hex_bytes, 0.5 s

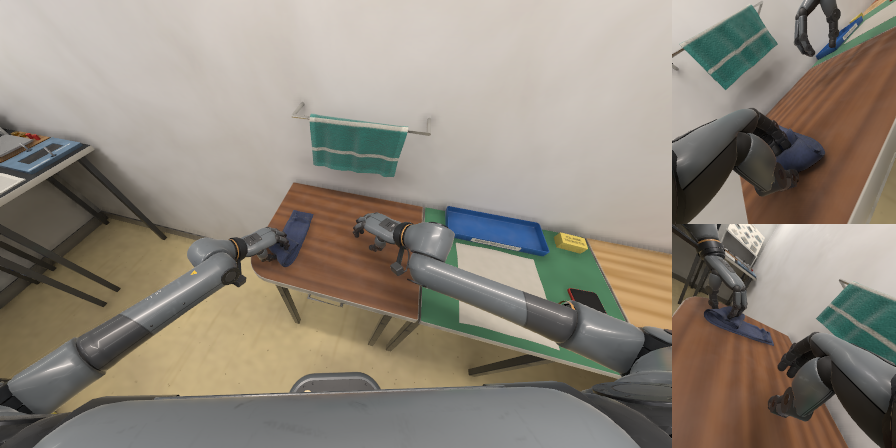R 89 549 377, -20 95 24, -64 -31 70, 39, tips 17 19 124, 26 75 125, 6 75 125, -15 75 121. L -184 618 381, 22 95 24, -65 32 -69, 30, tips 17 -23 123, 26 -69 125, 6 -69 125, -14 -67 121. Base. Head -2 52. Camera 1442, 0 78 62, 100 0 0

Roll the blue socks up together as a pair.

8008008008008008009748008008008008008008008008008008008007FA7CD82D7E57F7808D7A8007C48077EC8568038008677FD8038607FD800800800800800
